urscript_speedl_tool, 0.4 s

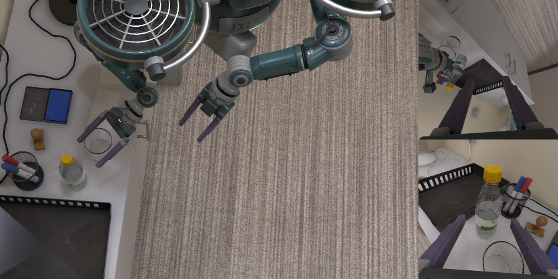R -218 1691 588, -68 50 -53, -61 0 79, 80. L 54 1517 591, -44 84 -31, 76 17 -63, 50. Camera 1844, 6 94 35, 100 -6 0

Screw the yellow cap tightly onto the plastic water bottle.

halt
